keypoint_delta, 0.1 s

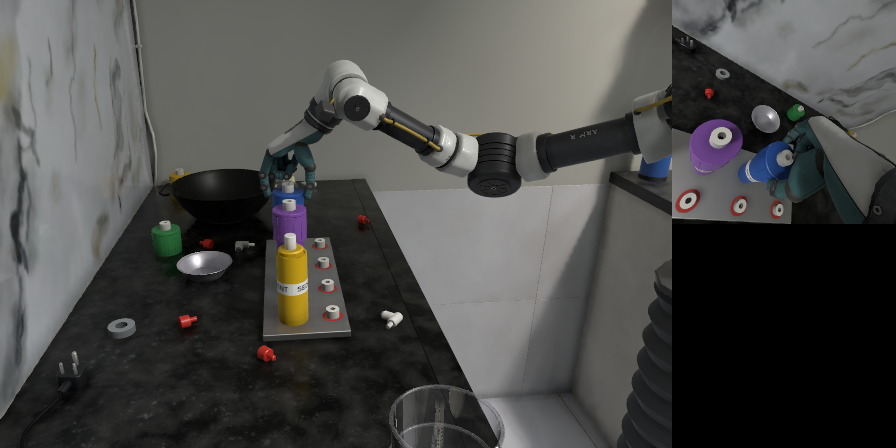R -89 332 987, 0 100 0, -99 0 15, 38, tips 15 12 124, 15 87 125, 6 43 74, -10 40 66, -21 39 60. Base. Camera 503, 0 37 93, 100 0 0

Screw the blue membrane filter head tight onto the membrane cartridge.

R500500500482500503517500498t501509499i501488500m500500497r500501497l500500498 B500500500
